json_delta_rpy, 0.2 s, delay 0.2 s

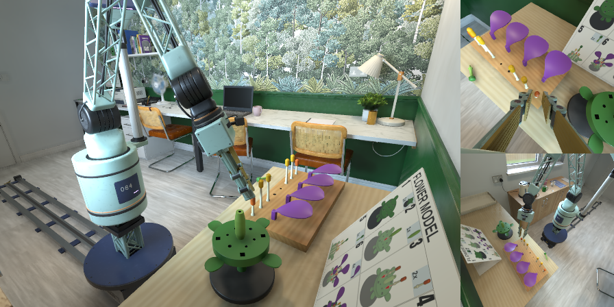R 811 0 121, 36 21 -91, 51 -86 0, 28. Camera 1133 -546 493, -53 76 -37, 83 56 -4

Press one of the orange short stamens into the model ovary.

{"arm": {"position": {"x": 1.4, "y": 1.3, "z": -8.0}}}
